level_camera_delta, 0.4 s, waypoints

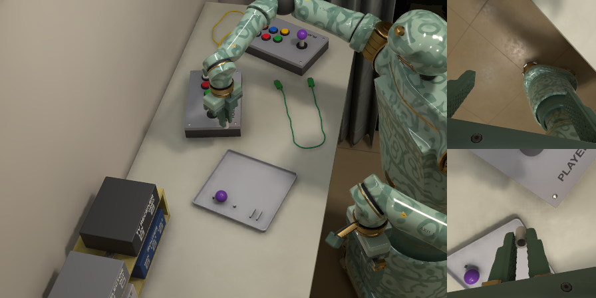R -98 1302 1252, 0 100 -1, 72 1 69, 14. L 206 1158 690, 0 100 0, -26 0 97, 110. Base. Camera 1426, -6 75 66, 100 8 0

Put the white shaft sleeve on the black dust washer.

R454487603501500500493 L500500500
